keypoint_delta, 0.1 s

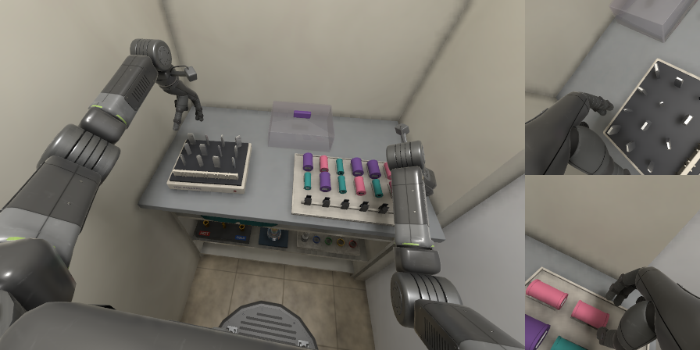R 450 563 407, 3 97 25, 99 0 -13, 39, tips 15 20 125, 24 74 125, 6 74 125, -10 41 66, -22 39 60. L -245 455 589, -13 94 -31, -38 -34 -86, 96, tips 15 12 123, 24 -105 124, 6 -106 125, -10 -40 67, -21 -39 60. Base. Head 9 51. Camera 641, 0 78 62, 100 0 0

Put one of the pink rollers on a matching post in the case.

R501501500505499500496499501t500500500i500499500m500500500r500500500l500500500 L500500500501500500500500500t500500500i500500500r500500499l500500500 B500500500 E499500
